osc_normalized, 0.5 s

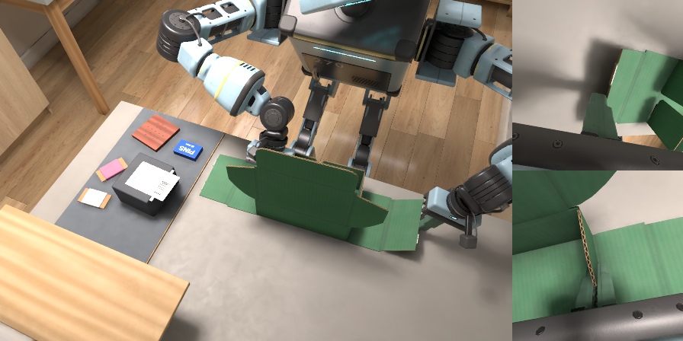R 559 -80 27, 50 2 -86, 4 -100 0, 3. L 527 311 47, 1 -31 -95, 5 -95 31, 0. Base. Camera 1071 152 941, -51 -25 -83, -38 92 -5

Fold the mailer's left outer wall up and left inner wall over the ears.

[0.000, 0.000, 0.000, 0.000, 0.000, 0.000, 1.00, 0.006, -0.103, 0.055, -0.511, -0.026, -0.003, 1.00, 0.000, 0.000, 0.000]
